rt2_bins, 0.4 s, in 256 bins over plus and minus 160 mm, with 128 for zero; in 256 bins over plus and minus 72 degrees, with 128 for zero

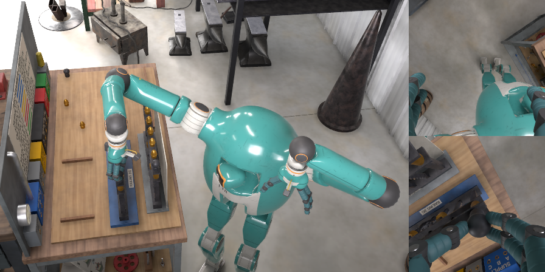R 370 -361 1150, 6 -1 -100, 99 15 6, 19, tips 0 -18 143, 12 19 145, -12 18 145. L 276 208 1275, 0 0 -100, 0 -100 0, 126, tips 0 75 145, 12 -74 147, -12 -74 147. Base. Camera 1161 297 2446, -62 -27 -73, -45 89 6

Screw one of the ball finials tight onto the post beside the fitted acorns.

0 129 130 128 129 127 45 246 128 126 130 128 130 129 128 130 129 128 128 128 128 128 128 0 128 128 128 128 128 128 128 128 128 128 128 128
